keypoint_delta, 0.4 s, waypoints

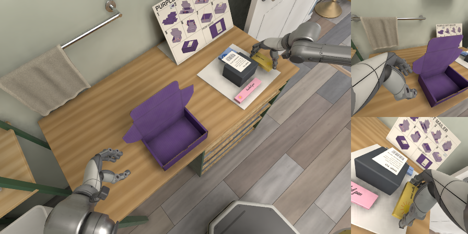R 354 767 665, 0 100 0, -66 0 75, 104, tips 9 -11 132, 25 109 135, 6 109 135, -12 110 131. L -230 623 148, 47 82 32, 57 0 -82, 49, tips 13 -18 134, 25 -83 135, 7 -84 135, -11 -85 132. Base. Camera 1627, -8 89 44, 100 9 0

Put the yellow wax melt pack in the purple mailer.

R499468499492501512509500490t499512502i500491502m500494500r500496501 L500500499500500501500500501t500499500i500501500m500500500 B500500500
